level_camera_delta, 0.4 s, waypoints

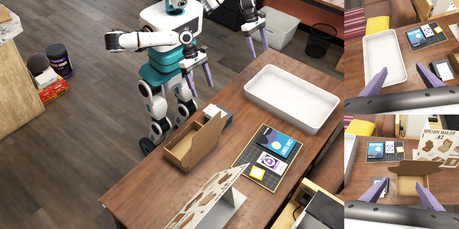R 138 1051 1058, 33 87 -38, -75 0 -66, 92. L 453 1051 1335, 33 86 -38, -75 0 -66, 92. Base. Camera 1408, 0 76 65, 100 0 0

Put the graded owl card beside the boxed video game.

R501500500500500500500 L501500500500500500500 B595507589
